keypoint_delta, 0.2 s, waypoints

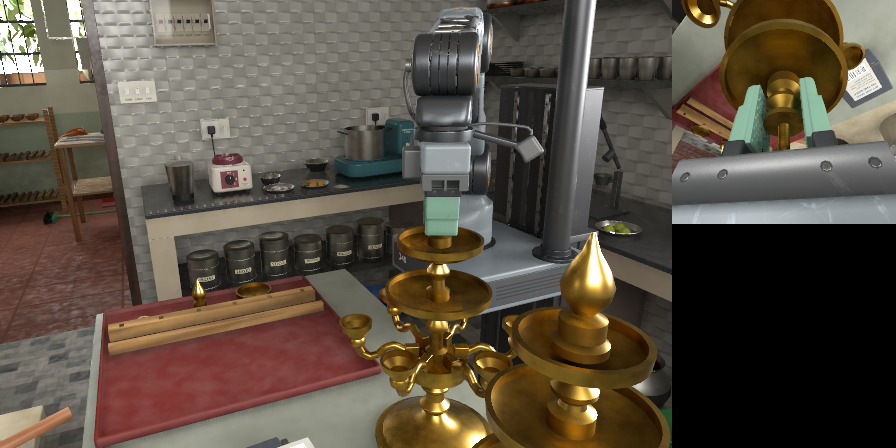R 124 202 627, -1 100 0, -10 0 -99, 29. Base. Camera 528, -1 31 95, 100 3 0

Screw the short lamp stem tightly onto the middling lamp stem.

R501500500505500466492500530 B500500500
